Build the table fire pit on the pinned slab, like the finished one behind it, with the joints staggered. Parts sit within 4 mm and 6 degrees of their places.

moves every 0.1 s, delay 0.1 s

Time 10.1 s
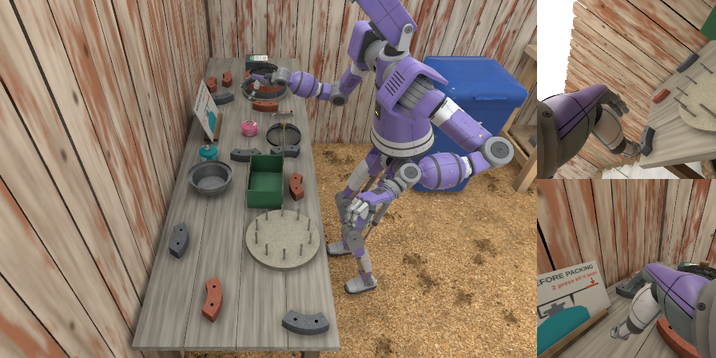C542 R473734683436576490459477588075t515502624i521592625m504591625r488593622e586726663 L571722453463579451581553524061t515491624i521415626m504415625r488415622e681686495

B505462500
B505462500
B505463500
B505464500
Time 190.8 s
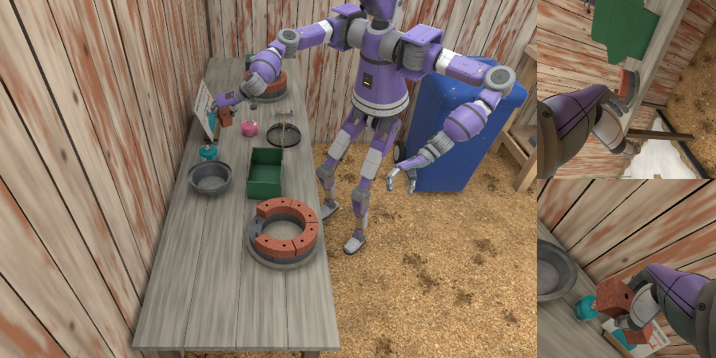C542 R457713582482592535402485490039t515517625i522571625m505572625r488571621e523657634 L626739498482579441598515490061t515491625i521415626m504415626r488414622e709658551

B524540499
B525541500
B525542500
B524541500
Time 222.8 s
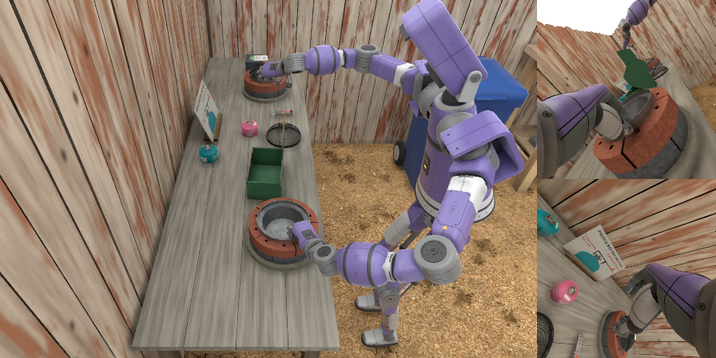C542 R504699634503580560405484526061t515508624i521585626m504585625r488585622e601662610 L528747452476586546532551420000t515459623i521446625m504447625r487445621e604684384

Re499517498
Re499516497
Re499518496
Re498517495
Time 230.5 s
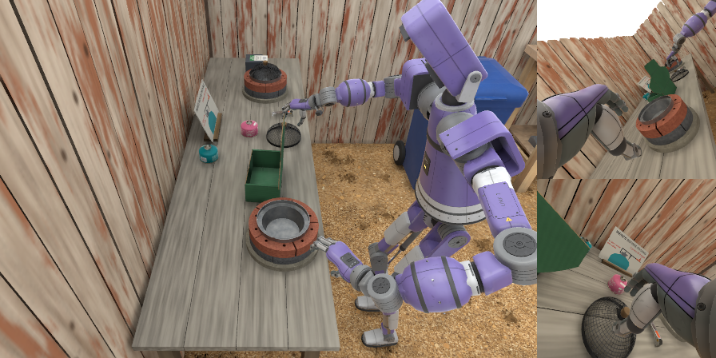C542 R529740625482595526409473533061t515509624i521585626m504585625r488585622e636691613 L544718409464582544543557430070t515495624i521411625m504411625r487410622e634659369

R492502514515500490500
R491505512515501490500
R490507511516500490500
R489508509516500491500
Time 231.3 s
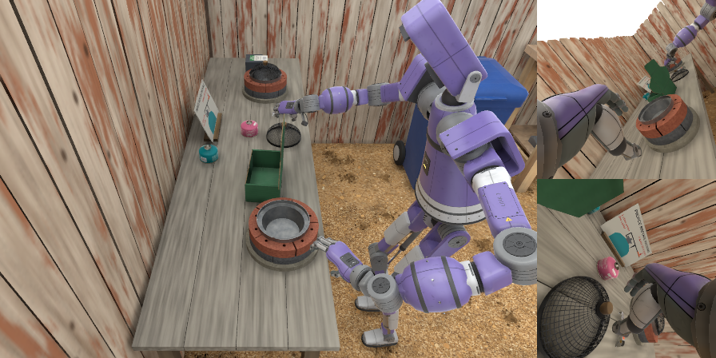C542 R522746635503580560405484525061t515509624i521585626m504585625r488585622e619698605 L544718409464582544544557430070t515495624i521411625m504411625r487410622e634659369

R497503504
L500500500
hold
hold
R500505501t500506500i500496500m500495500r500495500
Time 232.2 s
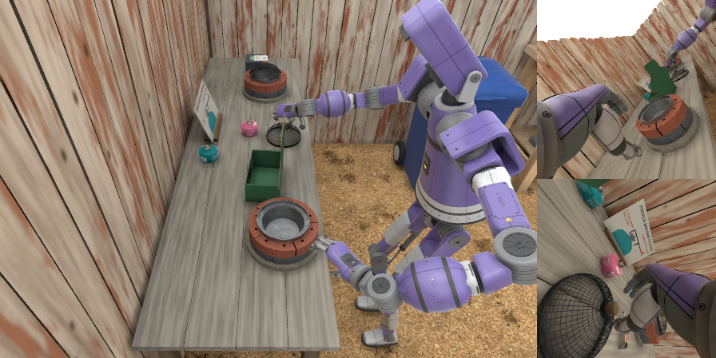C542 R522753636503580560405485526048t515515624i521579626m504578625r488579622e617701602 L544718409464582544543557430070t515495624i521411625m504411625r487410622e634659369

R500515501t500504500i500495500m500495500r500495500
R500510501t500504500i500495500m500495500r500495500
R500506500t500504500i500494500m500495500r500495500
Rt500504500i500494500m500495500r500495500
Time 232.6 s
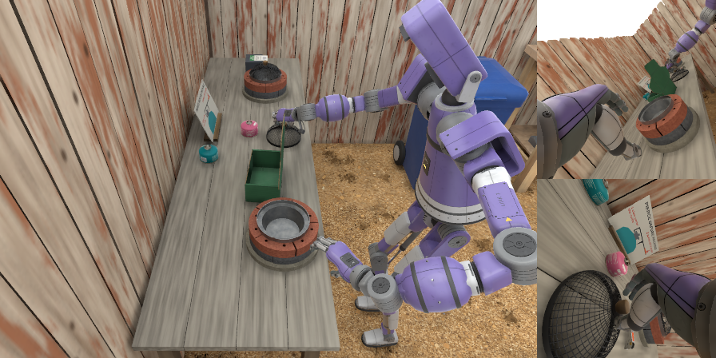C542 R522757636503580560405484525039t515519624i521573626m504572625r488573622e616703601 L544718409464582544543557430070t515495624i521411625m504411625r487410622e634659369

R500502500t500504500i500494500m500495500r500495500
Rt500504500i500494500m500495500r500495500
R500500500t500504500i500494500m500495500r500495500
Rt500504500i500494500m500495500r500495500
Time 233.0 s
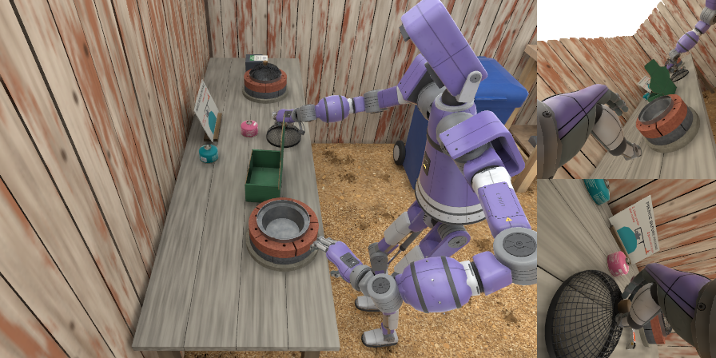C542 R521757636503580560405484525027t515524624i521566626m504566625r488567622e616703600 L544718409464582544543557430070t515495624i521411625m504411625r487410622e634659369

Rt500504500i500494500m500495500r500495500
Rt499500500i500494500m500495500r500495500
Ri500499500m500495500r500495500
Rt500506499i500497499m500500499r500494500
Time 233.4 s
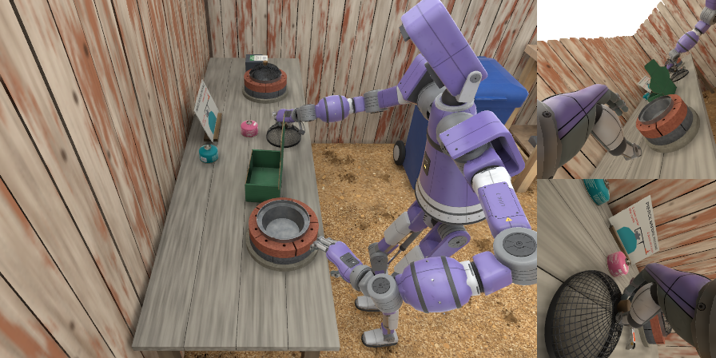C542 R521757636503580560405484525023t515523625i521561626m504561626r488561622e616703600 L544718409464582544543557430070t515495624i521411625m504411625r487410622e634659369

Rt501513497i500496498m500500499
Rt501517496i500493497m500499498
Rt501514497m500497499
Rt501511498i499492498m500496499r500499500
Rt501508498i499493498
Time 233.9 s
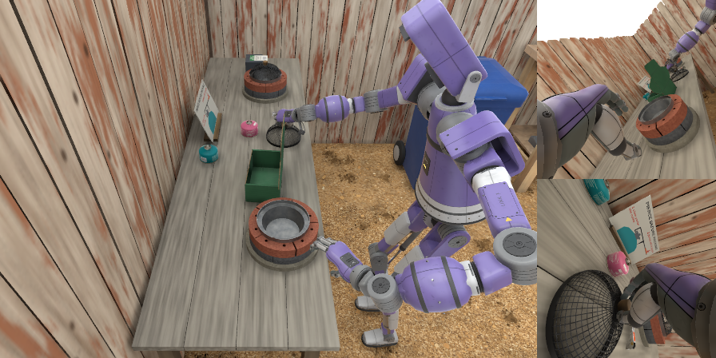C542 R522757636503580560405484525020t515527624i521562626m504563625r488556622e616703600 L544718409464582544543557430070t515495624i521411625m504411625r487410622e634659369

hold
R500498500
R500494500t501509498
R500484500
R500473500
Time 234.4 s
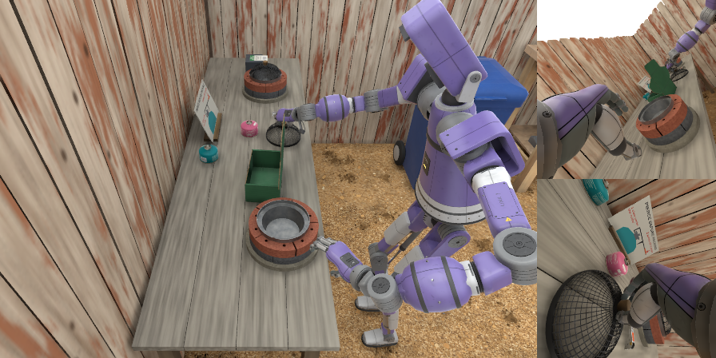C542 R521752636503580560405484525020t516526624i521561625m504562625r488556622e617702601 L544718409464582544543557430070t515495624i521411625m504411625r487410622e634659369

R501459500500498500500e506480517
R501450500500496500500t500512497i500493498e508474520
R501444500500494500500t500513497i500492498e509470521
R501444499500492500500t500514497
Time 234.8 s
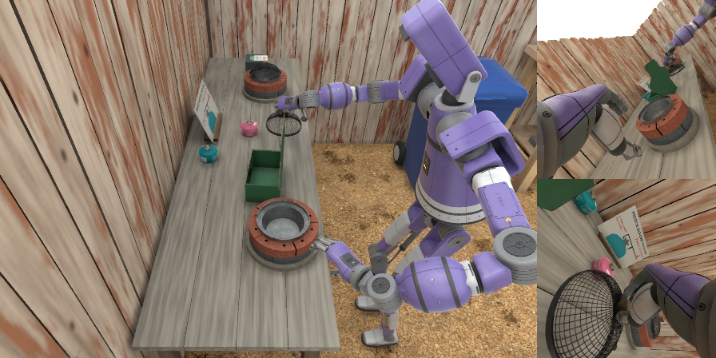C542 R522734636499580560403484520020t516527624i521561626m504562625r488556622e620692609 L544718409464582544543557430070t515495624i521411625m504411625r487410622e634659369

R501445497500490500500
R501444495500490500500i499491497m500496498
R500446492500490500500t501513497
R500445490500490500500
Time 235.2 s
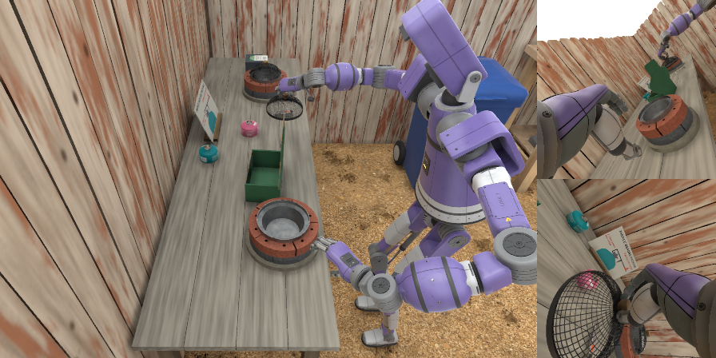C542 R522710634490580559401484506020t515527624i521561626m504562625r488556622e624679616 L544718409464582544543557430070t515495624i521411625m504411625r487410622e634659369

R500447486500490499500
R499447482500490500500
R499450476499490500500
R498454472499490500500
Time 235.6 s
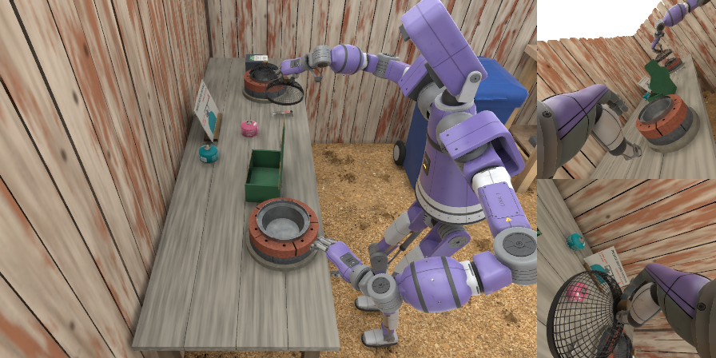C542 R521688626482580557402484491020t516527625i521561626m504562625r488556622e624670618 L544718409464582544543557430070t515495624i521411625m504411625r487410622e634659369

R497457467500490500500
R497462462500490500500
R497466457500490500500
R497470453500489500500
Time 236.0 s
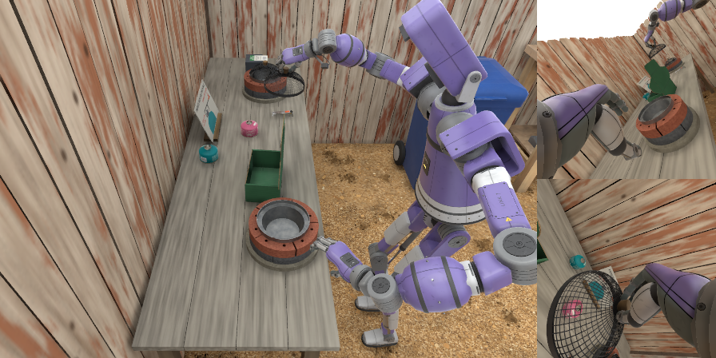C542 R520671610473580554404484476020t516527625i521561626m504562625r488556622e616671616 L544718409464582544543557430070t515495624i521411625m504411625r487410622e634659369

R498477451500489500500
R499482450500490500500
R499486447500490500500
R499490446500490500500
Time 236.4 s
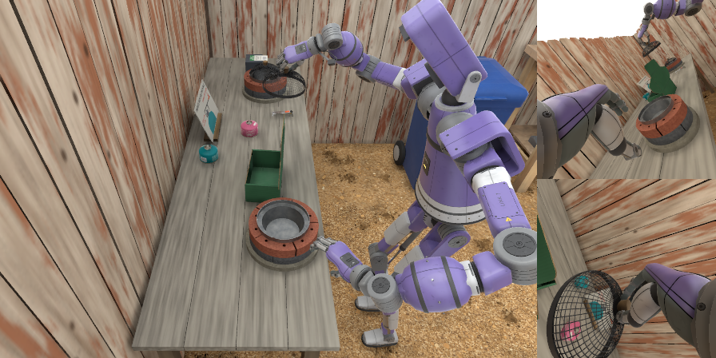C542 R519663588465580549409484461020t516527625i521561626m504562625r488556622e604672610 L544718409464582544543557430070t515495624i521411625m504411625r487410622e634659369

R499494446500490500500
R500496447499490500500
R500498446499490500500
R500500447500490500500
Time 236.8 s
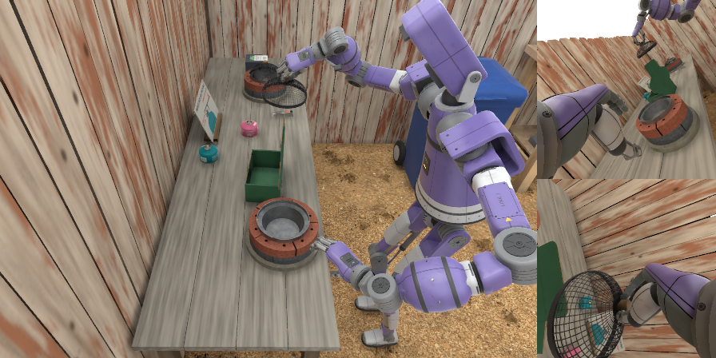C542 R519661564458580543416484448020t516527625i521561626m504562625r488556622e592674602 L544718409464582544543557430070t515495624i521411625m504411625r487410622e634659369

R500500446500490500500
R500500445500490500500
R501500445500489500500
R501501447500490500500
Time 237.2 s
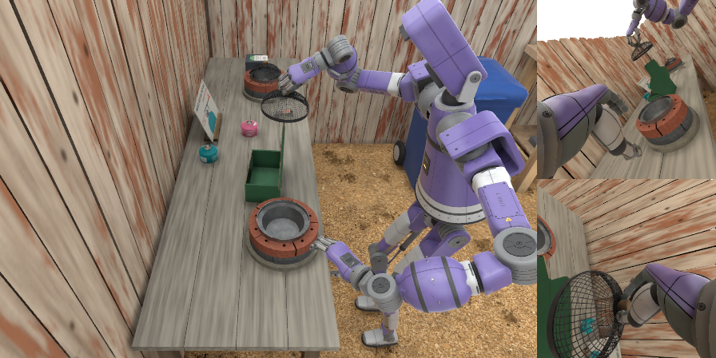C542 R519661538452580536426485434020t516527625i521561626m504562625r488556622e581674590 L544718409464582544544557430070t515495624i521411625m504411625r487410622e634659369

R500503446499490500500
R499505447499490500500
R500508447500489500500
R500512448500490500500
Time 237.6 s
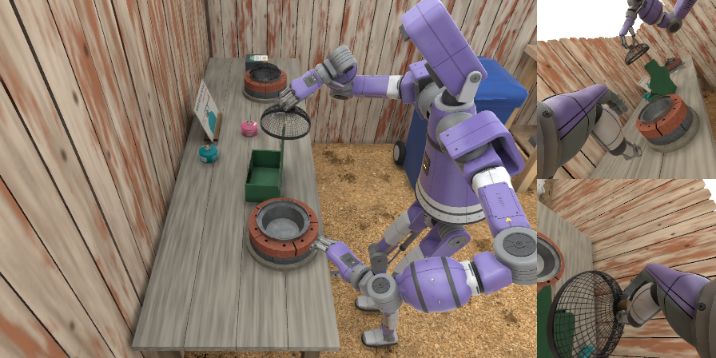C542 R519664517448580529435485425020t516527625i521561626m504562625r488556622e573675577 L544718409464582544544557430070t515495624i521411625m504411625r487410622e634659369

R499516449500490500500
R499520451500490500500
R499525453499489500500t500513496m501497499
R499530454499489500500
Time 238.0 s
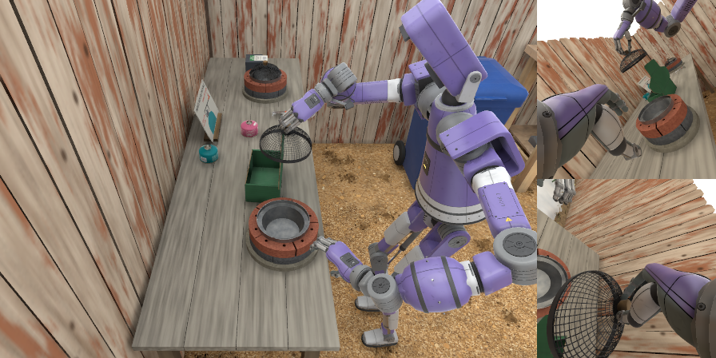C542 R518674493444580519449485415020t515527624i521561626m504562625r488556622e569679565 L544718409464582544544557430070t515495624i521411625m504411625r487410622e634659369

R499533458500490500500
R499534462500490500500e502515485
R499537466500489500500
R499539471499489500500
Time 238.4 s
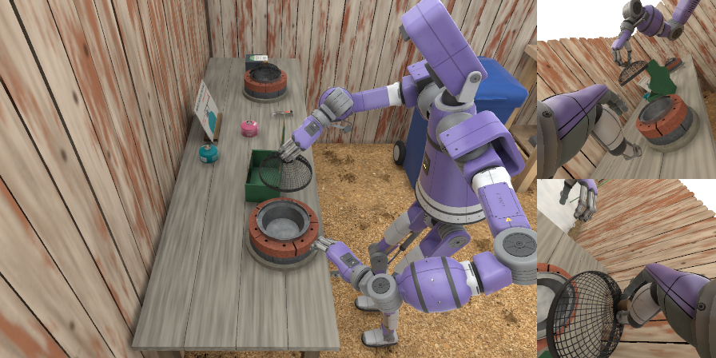C542 R518687478442580512460485409020t515527624i521561626m504562625r488556622e570686557 L544718409464582544543557430070t515495624i521411625m504411625r487410622e634659369

R499542479499490500500
R499543487500490501500
R499543496500493501500
R499543501499496500500
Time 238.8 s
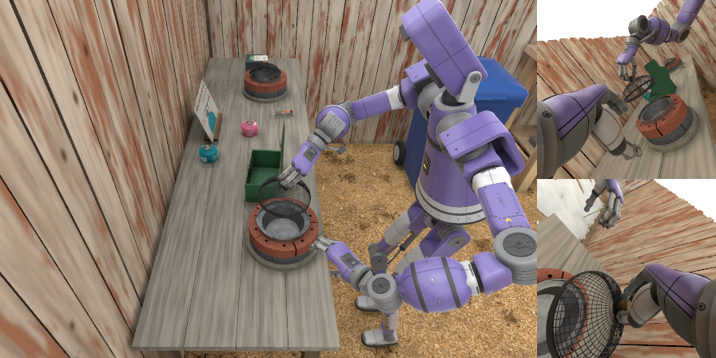C542 R518706471440580504473485405020t515527624i521561626m504562625r488556622e575695558 L544718409464582544544557430070t515495624i521411625m504411625r487410622e634659369

R499540503
R500536503500499500500
R500526503
R500518502
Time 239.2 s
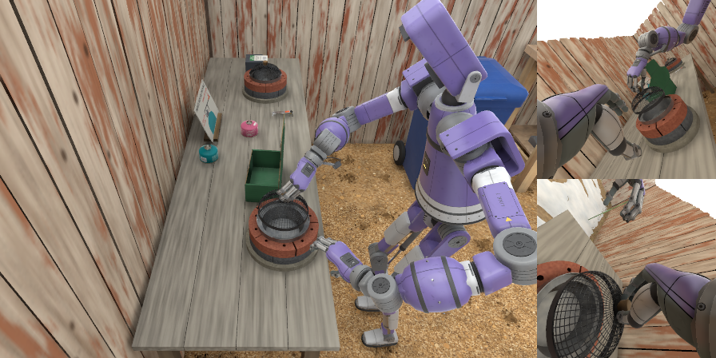C542 R517721472440580503475484405020t515527624i521561626m504562625r488556622e580702560 L544718409464582544543557430070t515495624i521411625m504411625r487410622e634659369

R500507501
hold
hold
hold
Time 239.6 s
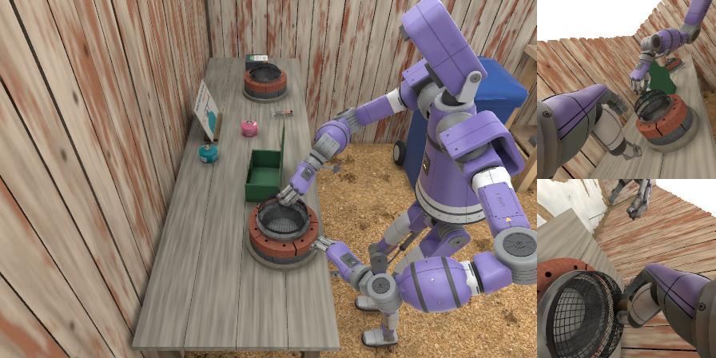C542 R517723473440580503475484405020t515527624i521561626m504562625r488556622e581703561 L544718409464582544543557430070t515495624i521411625m504411625r487410622e634659369

hold
hold
R500499500
hold
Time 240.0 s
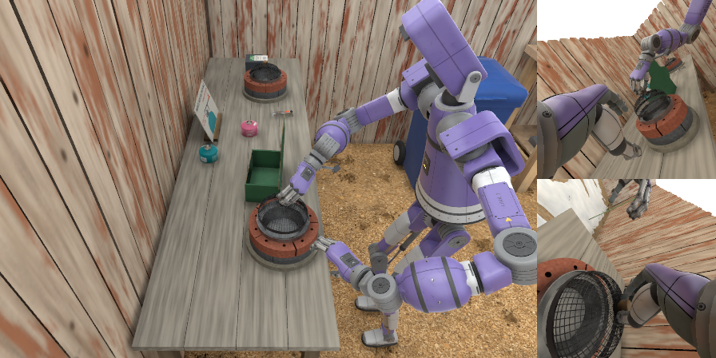C542 R517723473440580503475484405020t515527624i521561626m504562625r488556622e581703561 L544718409464582544543557430070t515495624i521411625m504411625r487410622e634659369

R500499500
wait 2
R500506498500500498500
R499511497501500496500
R499513498t502513497
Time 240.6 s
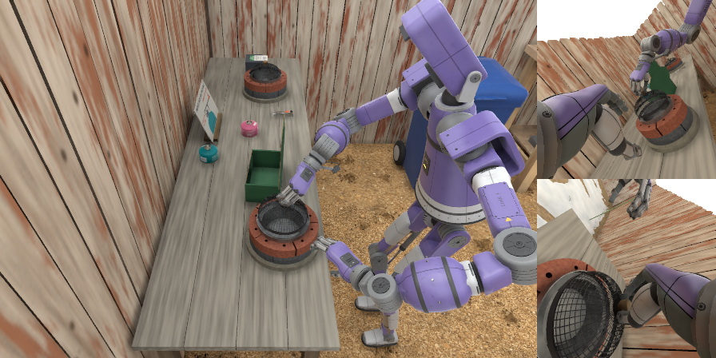C542 R517725472443582503474486404020t515527624i521561626m504562625r488556622e581703559 L544718409464582544543557430070t515495624i521411625m504411625r487410622e634659369

R500510500500500499500
R501509500
R500507500
R500506500
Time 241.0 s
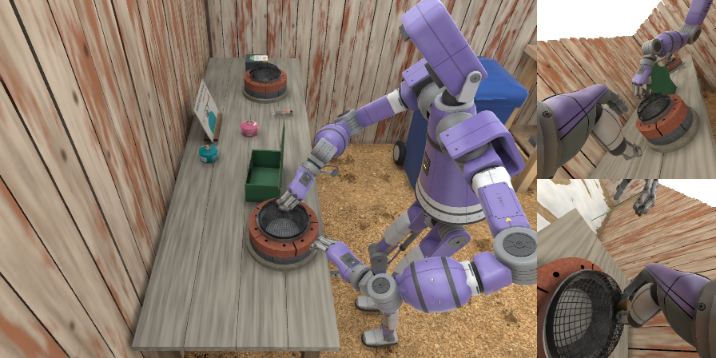C542 R517730472443582503474486404020t516527624i521561626m504562625r488556622e581704559 L544718409464582544543557430070t515495624i521411625m504411625r487410622e634659369

R500506500
hold
hold
hold
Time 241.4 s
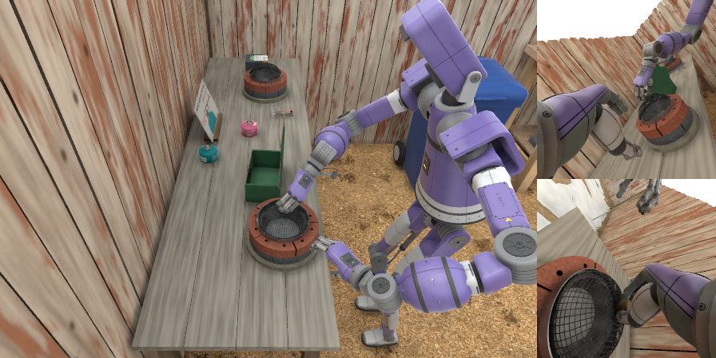C542 R517731472443582503474486404021t516526625i521562626m504562626r488556622e582705559 L544718409464582544543557430070t515495624i521411625m504411625r487410622e634659369

Rt500507499i500496499m500498500
Rt499500500i500499500m500499500
R500499500t500499500i500501500m500501500r500501500
R500498500t500499500i500502500m500502500r500502500
R500496500t500498500i500503500m500503500r500503500
R500494500t500498500i500503500m500503500r500504500
R500488501t500493500i500510500m500509500r500509500
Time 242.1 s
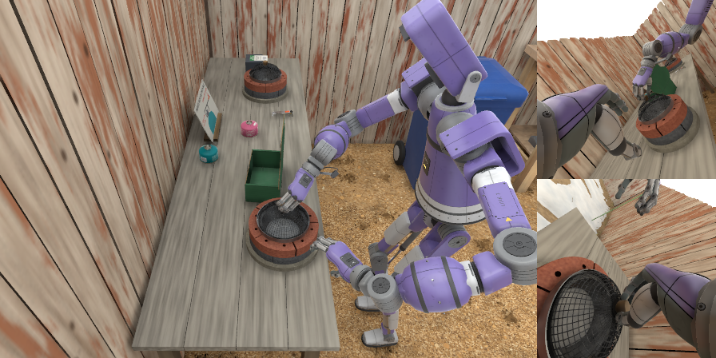C542 R517729472443582503474486404026t516524625i521565626m504565626r488559622e582704559 L544718409464582544543557430070t515495624i521411625m504411625r487410622e634659369

R502480502t500488500i500515500m500514500r500520500
R508470505t500485500i500518500m500517500r500524500
R514464510t500490500e493486512
R524462516
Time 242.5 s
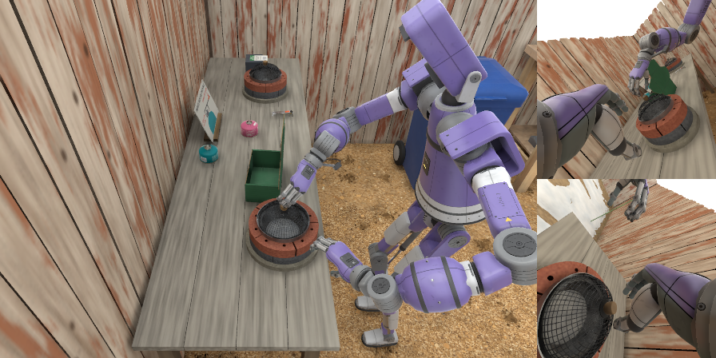C542 R520717474443582503474486404058t515510625i521583626m504582626r488582622e579700562 L544718409464582545543557430070t515495624i521411625m504411625r487410622e634659369

R532466521t500499500
R538473525
R540480527
R536489525t500501500
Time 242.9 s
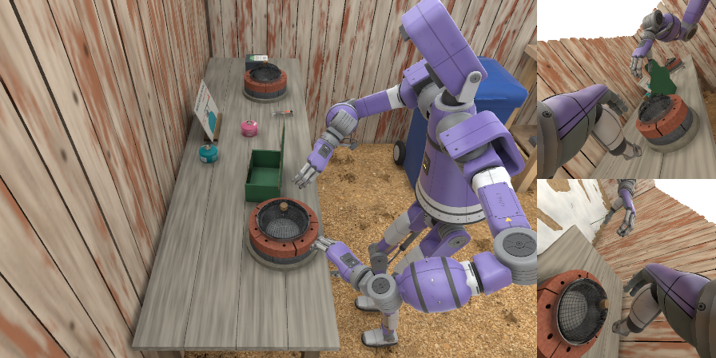C542 R536705484443582503474485404061t515509625i521584626m504584626r488585622e581698573 L544718409464582545543557430070t515495624i521411625m504411625r487410622e634660369

R530496521
R520500514
R511502507
R505502503
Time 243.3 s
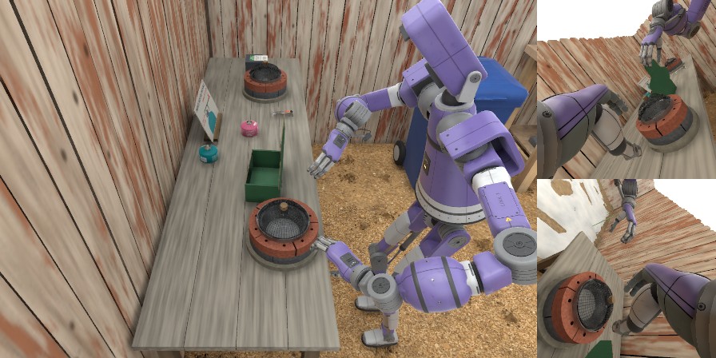C542 R545704491443582503474486404060t515509625i521584626m504584626r488585622e586698579 L544718409464582544543557430070t515495624i521411625m504411625r487410622e634659369

hold
hold
hold
hold
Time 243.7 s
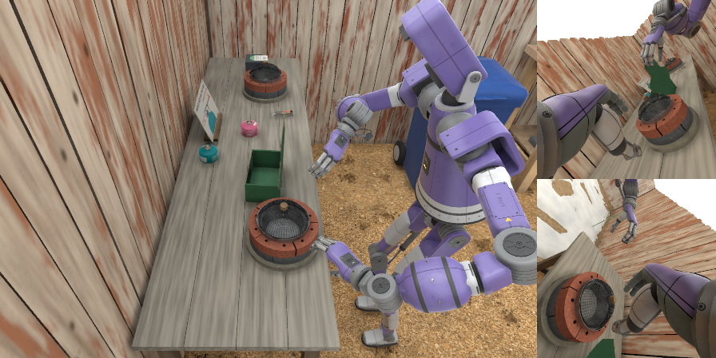C542 R545704491443582503474486404060t515509625i521584626m504584626r488585622e586698580 L544718409464582544543557430070t515495624i521411625m504411625r487410622e634659369

hold
hold
hold
hold
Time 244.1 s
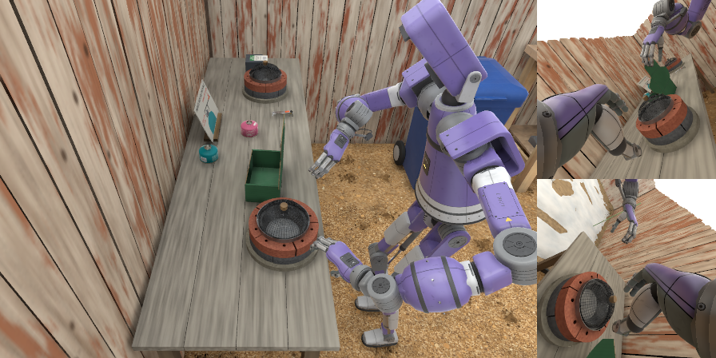C542 R545704491443582503474486404060t515509625i521584626m504584626r488585622e586698580 L544718409464582544543557430070t515495624i521411625m504411625r487410622e634659369

done
